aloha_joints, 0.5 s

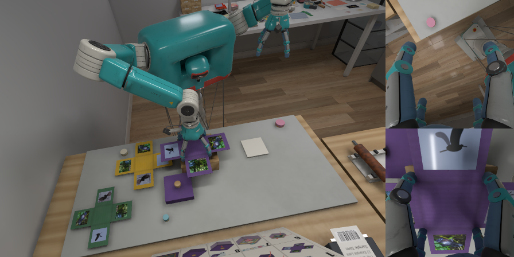R joints 115 58 -119 110 112 -57 -55, 436 -225 98, 0 1 -100, -41 91 1, 126, tips 0 -70 123, 70 0 123, 0 70 123, -70 0 123. L joints 116 70 -74 114 -54 98 -18, 350 204 326, 0 0 -100, 0 -100 0, 126, tips 0 73 123, 73 0 123, 0 -73 123, -73 0 123. Torso joints 401. Base. Camera 911 -437 729, -64 29 -72, 49 87 -9
[2.024, 1.223, -1.289, 1.985, -0.950, 1.717, -0.315, 1.00, 0.000, 0.073, 0.123, 0.073, 0.000, 0.123, 0.000, -0.073, 0.123, -0.073, 0.000, 0.123, 2.011, 1.019, -2.079, 1.924, 1.947, -0.986, -0.965, 1.00, 0.000, -0.070, 0.123, 0.070, 0.000, 0.123, 0.000, 0.070, 0.123, -0.070, 0.000, 0.123, 0.401, 0.000, 0.000, 0.000]

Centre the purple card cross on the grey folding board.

[2.024, 1.223, -1.289, 1.984, -0.951, 1.718, -0.316, 1.00, 0.000, 0.073, 0.123, 0.073, 0.000, 0.123, 0.000, -0.073, 0.123, -0.073, 0.000, 0.123, 2.003, 1.010, -2.086, 1.922, 1.941, -0.977, -0.961, 0.88, 0.000, -0.067, 0.123, 0.065, -0.001, 0.124, 0.000, 0.066, 0.124, -0.065, -0.001, 0.124, 0.401, 0.000, 0.000, 0.000]
